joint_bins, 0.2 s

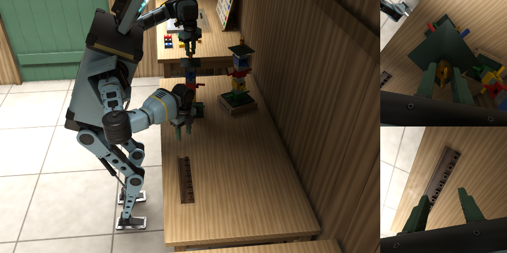R joints 129 87 -104 130 -88 91 -87, 346 -399 971, -1 0 -100, 77 64 0, 48. L joints 129 25 -78 106 -72 103 -153, 416 72 1126, 0 -1 -100, 84 54 0, 25. Torso joints 433. Base. Camera 287 -1628 1968, 6 79 -61, 100 -8 -1

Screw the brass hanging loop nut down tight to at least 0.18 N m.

128 128 128 128 128 128 127 111 127 127 129 127 128 128 123 97 128 128 128 128
